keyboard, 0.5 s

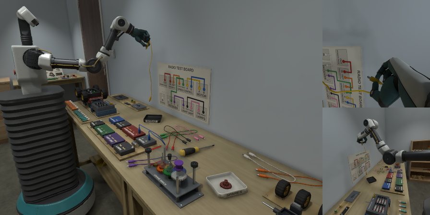R -83 51 1449, 65 71 -27, 44 -6 90, 1, tips 19 35 106, 19 56 107, 6 46 62, -10 44 56, -22 42 51. Base. Camera 533, -1 31 95, 100 3 0

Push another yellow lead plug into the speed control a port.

> a2 r1 w3 x1 B 0 -23 0.1
